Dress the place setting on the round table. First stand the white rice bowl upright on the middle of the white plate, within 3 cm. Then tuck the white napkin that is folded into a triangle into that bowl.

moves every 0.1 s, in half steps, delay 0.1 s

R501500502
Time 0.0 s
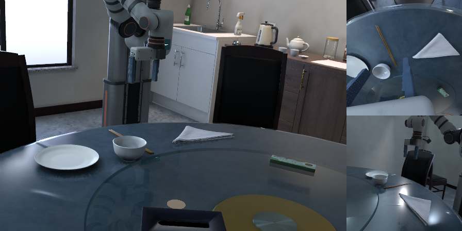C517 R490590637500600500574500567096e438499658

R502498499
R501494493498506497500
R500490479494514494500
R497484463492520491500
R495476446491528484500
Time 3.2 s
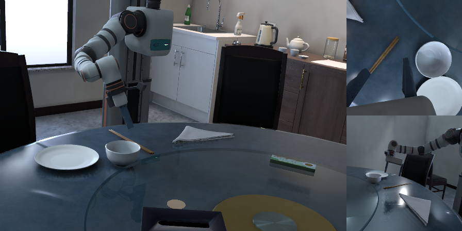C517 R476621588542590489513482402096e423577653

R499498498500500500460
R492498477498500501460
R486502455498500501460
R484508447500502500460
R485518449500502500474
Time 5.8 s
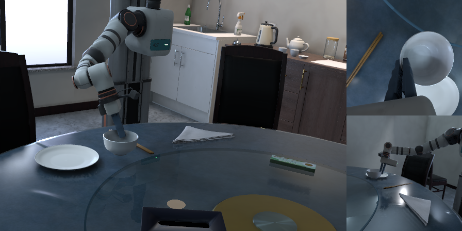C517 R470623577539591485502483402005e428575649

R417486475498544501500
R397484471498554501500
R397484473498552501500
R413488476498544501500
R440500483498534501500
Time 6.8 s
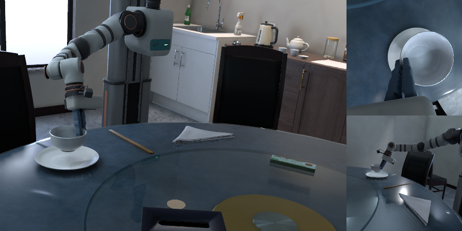C517 R438625567522590463441482421005e416569653

hold
hold
hold
R499510503
R498524505
R500526504
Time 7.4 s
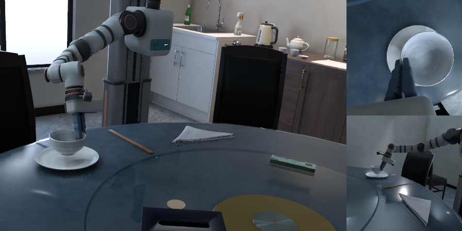C517 R438629567522590463441482421005e417571653

R500522504
R500516504
R499512503498502501500
R501506502
hold
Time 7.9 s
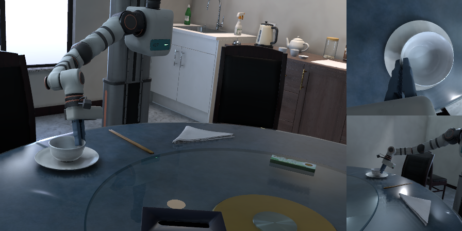C517 R438634567521590463440482422005e419573653

hold
R501496502500500500528
R498496501
R497496499
R496496497
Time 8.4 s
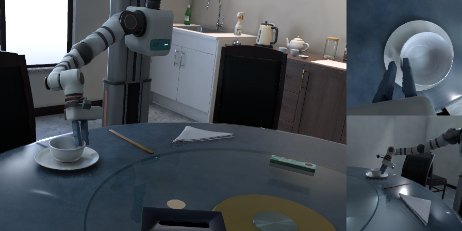C517 R437633567521590463440482422034e419573653

R495498496
R497494495
R500476500
R504456507500500500503
R513442515499498498500
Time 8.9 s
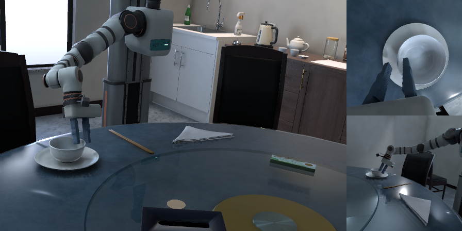C517 R437630566521590463440482422034e420572652

R525440525500498496509
R551458542504496495500
R576480558510494494506
R591494568510494494500
R599500575510494494507
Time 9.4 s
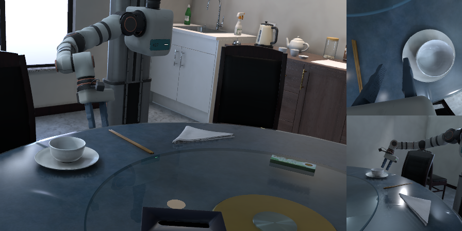C517 R452619578526591468442488419049e410564655

R603502577506494494500
R602502576501496493507
R600502577494496490500
R600502577490496483506
R602502576491496480500
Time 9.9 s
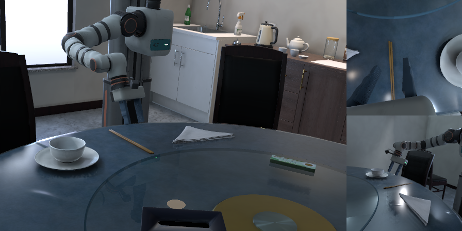C517 R477620596533589468444490418067e409565656

R603504577493494479507
R602504576495494482500
R604504575498494485506
R604504575500494488500
R602504576500494488507
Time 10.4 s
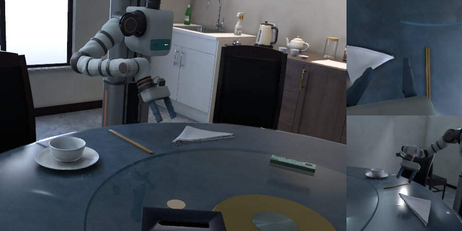C517 R507622618548580465447495415082e422590665

R600504577500494488500
R596508572501494490504
R584516563501496490500
R564528549500496491500
R536536531501496493500
